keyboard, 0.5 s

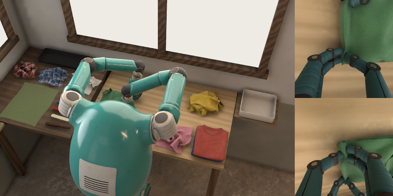R -160 1626 1334, -9 97 21, -95 -15 29, 1, tips 0 -8 142, 12 11 144, -12 10 145. L -124 1624 1447, -19 97 -12, -95 -15 29, 1, tips 0 8 143, 12 -10 145, -12 -10 145. Base. Camera 2407, -2 75 66, 100 2 0

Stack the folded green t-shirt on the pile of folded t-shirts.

R> a4 r33 k1 l4 x1 L> a4 r32 k1 l4 x1 thumb 0 -2 -1
